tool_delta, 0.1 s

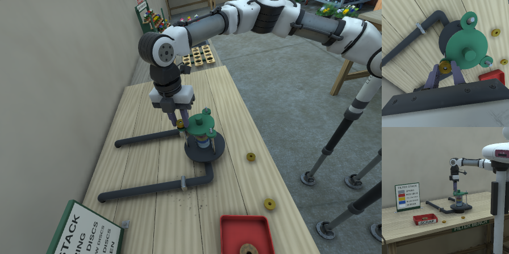R -100 354 382, 0 100 0, 96 0 -28, 28. Base. Camera 534, -13 70 70, 98 19 0

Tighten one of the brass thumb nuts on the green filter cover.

R500500500501500500515 B500500500
